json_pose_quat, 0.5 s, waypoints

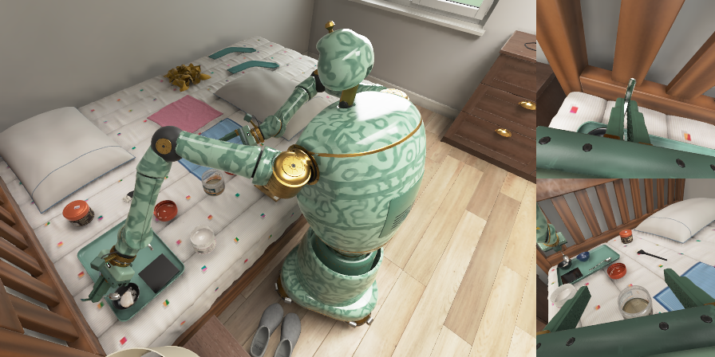R 503 213 211, 35 88 -32, 93 -37 0, 110. L 327 795 122, -13 82 -56, 99 16 0, 7. Base. Camera -158 587 923, 48 -44 -76, -65 -76 2
{"right": {"position": [0.503, 0.213, 0.211], "rotation": [0.328, -0.673, -0.453, -0.484], "gripper": 0.110}, "left": {"position": [0.327, 0.795, 0.122], "rotation": [0.357, -0.573, -0.671, -0.307], "gripper": 0.007}, "base": [0.000, 0.000, 0.000]}

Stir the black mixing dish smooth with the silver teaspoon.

{"right": {"position": [0.502, 0.213, 0.212], "rotation": [0.326, -0.673, -0.450, -0.488]}, "left": {"position": [0.312, 0.795, 0.100], "rotation": [0.320, -0.585, -0.694, -0.272], "gripper": 0.000}, "base": [0.000, 0.000, -0.001]}
